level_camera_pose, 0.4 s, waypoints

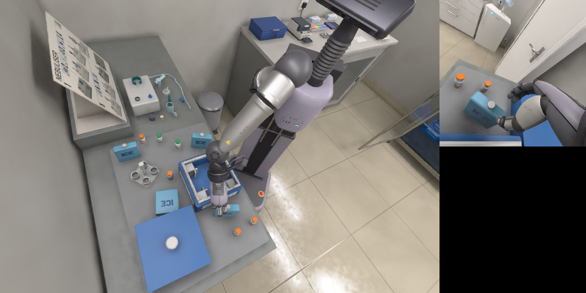R 107 664 203, 18 98 -1, -3 0 -100, 37, tips 13 15 105, 20 64 105, 5 65 105, -9 34 56. Base. Camera 806, 12 83 54, 99 -15 0
R527666301518598499497500400037t500500500i500500500m500500500r500500500 B500500500

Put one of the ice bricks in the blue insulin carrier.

R533668300520598501504500400037m500501500
